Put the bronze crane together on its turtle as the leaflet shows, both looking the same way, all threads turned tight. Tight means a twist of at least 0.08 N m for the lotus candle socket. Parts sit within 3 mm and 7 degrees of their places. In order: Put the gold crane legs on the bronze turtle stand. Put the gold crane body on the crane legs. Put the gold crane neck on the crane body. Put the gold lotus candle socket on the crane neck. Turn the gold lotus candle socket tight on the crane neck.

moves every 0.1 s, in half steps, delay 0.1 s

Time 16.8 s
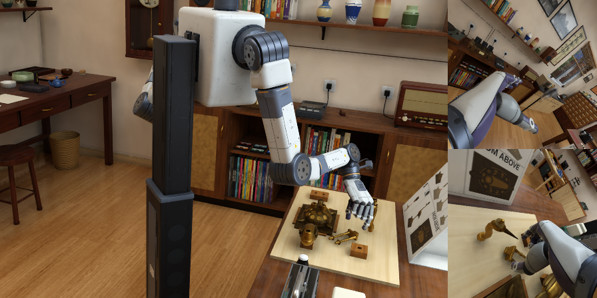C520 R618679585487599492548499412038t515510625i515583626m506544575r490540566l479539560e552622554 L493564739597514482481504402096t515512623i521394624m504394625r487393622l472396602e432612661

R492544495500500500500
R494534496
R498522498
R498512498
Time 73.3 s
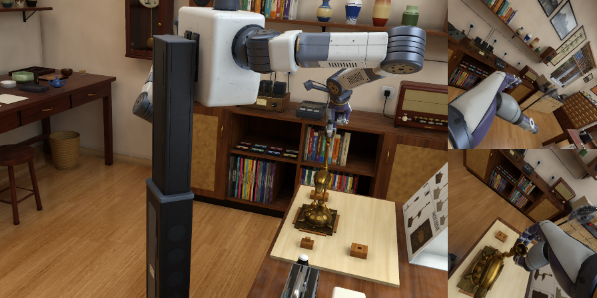C520 R594614621499600500531500595024t516525624i524565626m506564625r490543556l478542551e605532524 L493564739597514482481504402096t515512623i521394624m504394625r487393622l472396602e432612661

R500502498498590500500t501508498i499494498l500500501e520544550
R500502500498606500500m500498500r500499501 Le500500500
R500500502498610500500t502508499
R500500504498610500500t502511498i499493498m500497499
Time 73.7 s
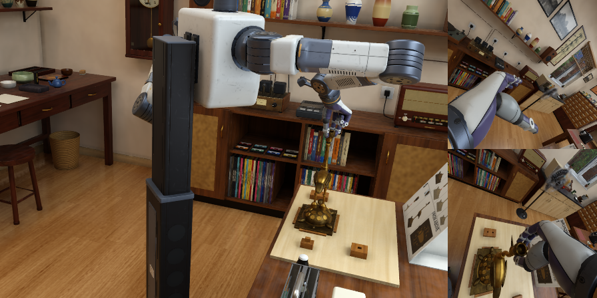C520 R594614620498600501578501563024t515525624i524564625m506565625r490543556l478542551e609539531 L493564739597514482481504402096t515512623i521394624m504394625r487393622l472396602e432613662

R500502502498612500500t503513497i499492498m500496498e517540616
R498500500496610502500t502511498r500501499e507520615
R498500500496606502500t502510498i499493498m500497499l500500499e502486608
R498500502496592500500e499460592
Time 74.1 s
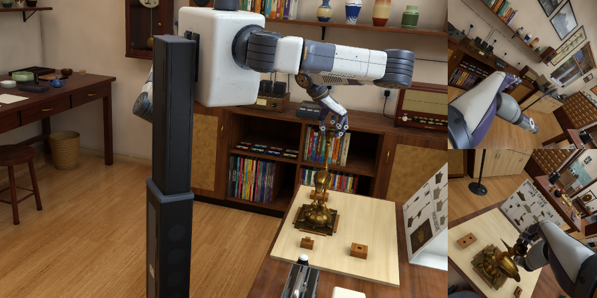C520 R594614621498600502599502489024t515525624i524564625m506564625r490542557l478542552e612546554 L493564739597514482481504402096t515512623i521394624m504394625r487393622l472396602e432612661

R500500500496572500500t502509498i498494498m500498499e495450570 Le500500502
R500498500498542500500i498494499m500498500l501500501 L498500500
R500498500498516500500r500500501
R500500498
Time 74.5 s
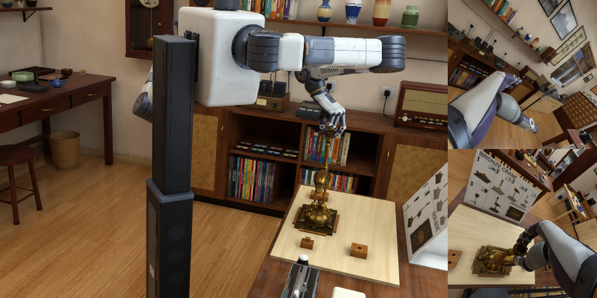C520 R594614621499600501581501441025t515525625i524564625m506564625r490543556l478542551e612539568 L493564740597514482481504402096t515512623i521394624m504394625r487393622l472396602e432612661

hold
Rt502506499i500496499m500499499
Rt500502500i500499500m500499500
Rt500499500i500501500m500501500
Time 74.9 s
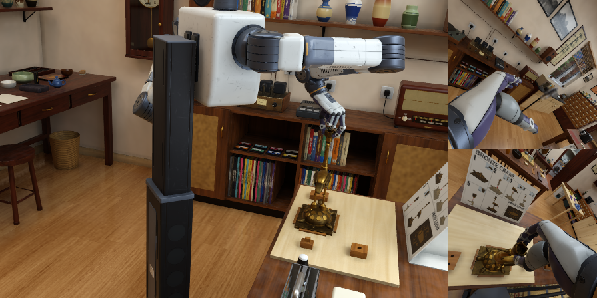C520 R594614621499600500580501440025t515525625i524565626m506564626r490543557l478542552e612539568 L493564739597514482481504402096t515512623i521394624m504394625r487393622l472396602e432612661

Rt500497500i499503500m500503500
Rt500495500i499505500m500506500
Rt500484499i500518499m500518499r500499502l500499502
Rt500488500i500516500m500515500r500498506l501497503
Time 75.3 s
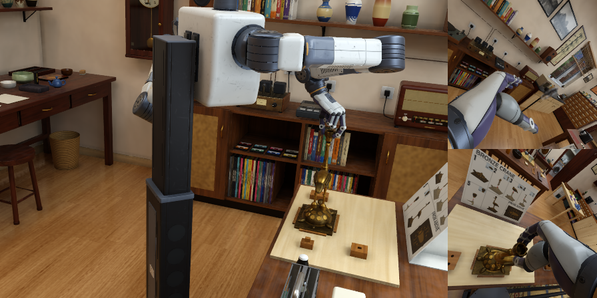C520 R594614621499600500580501440031t515522625i523567626m506567626r490543557l478542552e612539568 L493564739597514482481504402096t515512623i521394624m504394625r487393622l472396602e432612661

Rt500493500i500511500r500499504l500498505
Ri500503500r499500504
Rt500501500r500500502l500500503
Rr500500502
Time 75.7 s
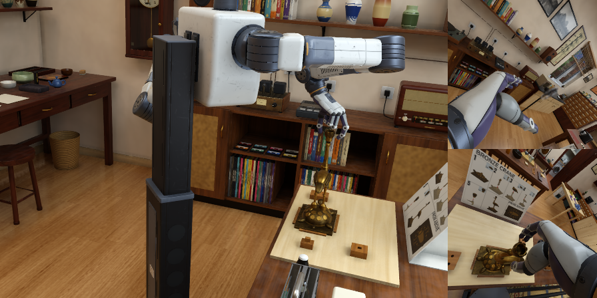C520 R594614621499600500580501440057t515511625i524583626m506582626r490542562l478539556e612539568 L493564739597514482481504402096t515512623i521394624m504394625r487393622l472396602e432612661

Rr500500502l501500502
Rr500500502
Rr500499501
Rr500499501l500500501
hold
R500500500500498500500t500503500i500499500m500498500
R500500500500496500500t501513499i500494500m500494499r500500499l500500499
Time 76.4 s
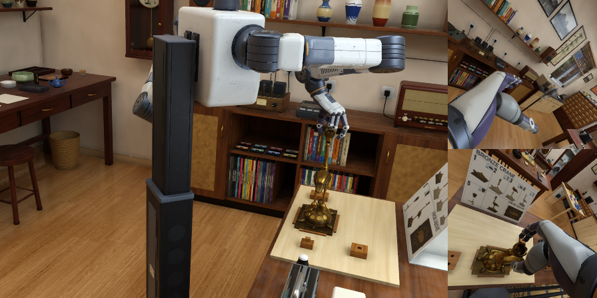C520 R594614621499600500580501440056t515511625i524583626m506582626r490541566l479539559e612539568 L493564739597514482481504402096t515512623i521394624m504394625r487393622l472396602e432612661

R500500500500494500500t500504500i500499500m500498500r500499500l501500500e500490500
R500500500502494500500t501515498i499492499m500492498r500500498l500500498
R500500500502490500500t499495500i500500499m500501500r500500501l500500501
R500500500500484500500r500500501
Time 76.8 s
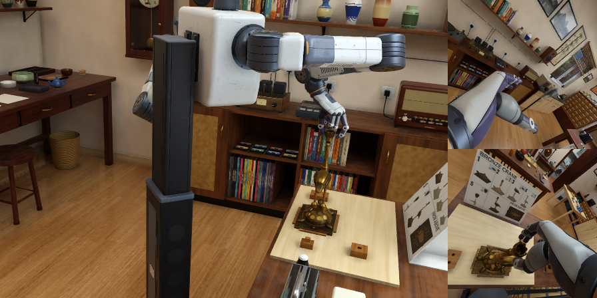C520 R594614621499600501582501443044t516519624i523579626m506578625r490540565l479539559e612538568 L493564739597514482481504402096t515512623i521394624m504394625r487393622l472396602e432612661

R500500500500462500500i501503500
R500500500500426500500e503472460
R500500498502400500500
R500498498502390500500e498458414
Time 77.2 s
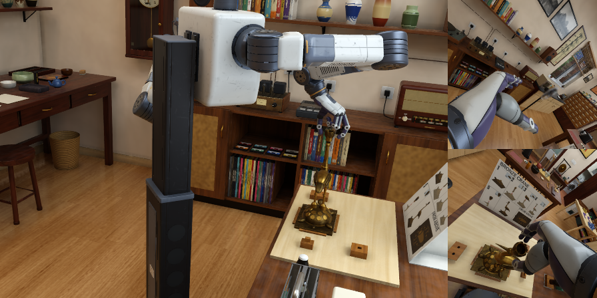C520 R594614621498600500595502470049t515515624i524579625m506579625r490540566l478539560e612535564 L493564740597514482481504402096t515512623i521394624m504394625r487393622l472396602e432612661

R500498498502388498500
R500498500504386498500
R500500500504386500500e478490368
R500500498502388500500
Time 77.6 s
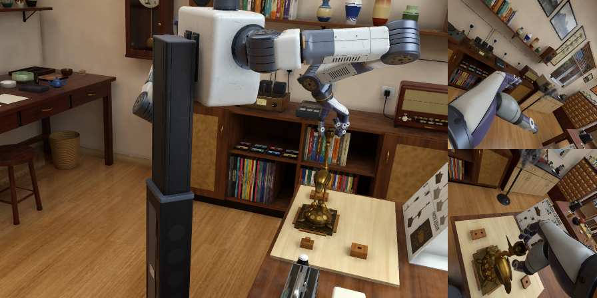C520 R594614621499600500588501548050t515514624i524579625m506579625r490540566l478539560e611528544 L492564739597514482481504402096t515512623i521394624m504394625r487393622l472396602e432612661

R500500498502398500500
R500498500504416500500e480450472
R502498504504432500500
R502500502502440500500e489432533
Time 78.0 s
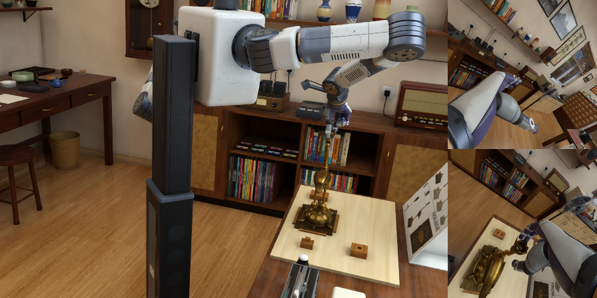C520 R594614620499600500534501594050t515514624i524579625m506579625r490540566l478539560e606522529 L493564739597514482481504402096t515512623i521394624m504394625r487393622l472396602e432612661

R502500500500452502500e494452530
R502498500500464500500e497478514
R502498500502472500500e500496504
R502502498502472500500e502504500
